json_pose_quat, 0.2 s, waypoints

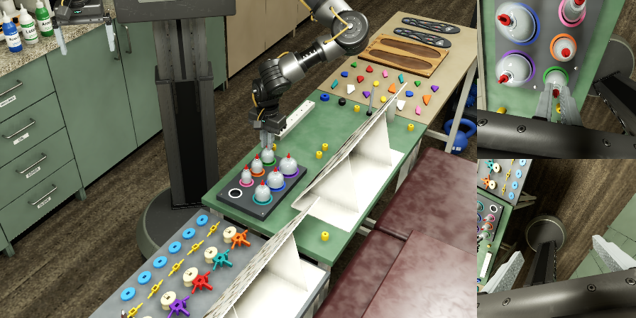R 364 -230 492, 0 0 -100, 0 -100 0, 110. L 325 243 91, 0 0 -100, -67 -75 0, 15. Base. Camera 1623 23 1125, -77 8 -64, 12 99 -2
{"right": {"position": [0.364, -0.230, 0.492], "rotation": [0.000, -1.000, 0.000, 0.000], "gripper": 0.110}, "left": {"position": [0.325, 0.243, 0.091], "rotation": [0.000, -0.934, 0.357, 0.000], "gripper": 0.015}, "base": [0.000, 0.000, 0.000]}

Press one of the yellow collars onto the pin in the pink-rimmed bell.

{"left": {"position": [0.322, 0.244, 0.101]}}
